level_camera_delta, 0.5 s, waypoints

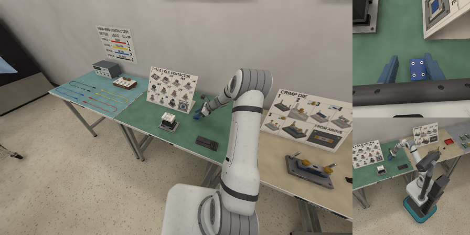R 147 630 642, -61 76 25, 37 0 93, 47. Base. Head 9 46. Camera 687, 0 72 69, 100 0 0

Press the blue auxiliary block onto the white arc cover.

R513522507500498500500 B500500500
